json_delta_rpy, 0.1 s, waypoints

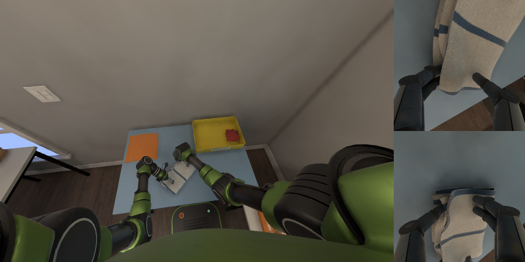R 471 37 817, -15 -19 -97, -58 -77 24, 49, tips 0 -34 146, 12 32 147, -12 32 147. L 351 158 818, -13 -21 -97, -51 -82 25, 49, tips 0 33 145, 12 -33 147, -12 -33 147. Base. Head -8 56. Camera 104 -9 1779, 55 -8 -83, -14 -99 0

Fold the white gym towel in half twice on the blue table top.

{"right": {"position": {"x": 0.9, "y": 1.5, "z": -0.8}, "grip": 0.34, "thumb": {"thumb_x": 0.0, "thumb_y": 3.5, "thumb_z": 0.0}, "index": {"index_x": 0.0, "index_y": -3.5, "index_z": 0.0}, "middle": {"middle_x": 0.0, "middle_y": -3.5, "middle_z": 0.0}}, "left": {"position": {"x": 1.8, "y": 2.0, "z": -0.4}, "rotation": {"roll": 0.1, "pitch": -0.3, "yaw": -0.4}, "grip": 0.34, "thumb": {"thumb_x": 0.0, "thumb_y": -3.4, "thumb_z": 0.0}, "index": {"index_x": 0.0, "index_y": 3.5, "index_z": 0.0}, "middle": {"middle_x": 0.0, "middle_y": 3.5, "middle_z": 0.0}}, "base": {"forward": -0.4, "left": 0.3, "turn_left": 0.0}, "head": {"pan": -0.7, "tilt": -0.3}}
